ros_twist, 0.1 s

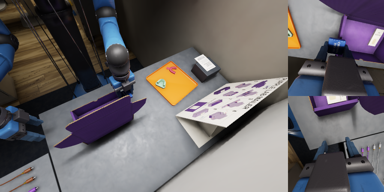R 471 -252 131, 17 26 -95, 99 -3 16, 60. L 483 113 116, 14 1 -99, 1 -100 -1, 49. Base. Camera 764 -6 678, -36 30 -88, 52 85 8

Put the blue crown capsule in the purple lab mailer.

right_twist: {linear: {x: 0.000, y: 0.000, z: 0.000}, angular: {x: 0.00, y: 0.00, z: 0.00}}
right_gripper: {position: 0.060}
left_twist: {linear: {x: -0.053, y: -0.247, z: -0.020}, angular: {x: 0.00, y: 0.00, z: 0.00}}
left_gripper: {position: 0.039}
cmd_vel: {linear: {x: 0.000, y: 0.000}, angular: {z: 0.00}}
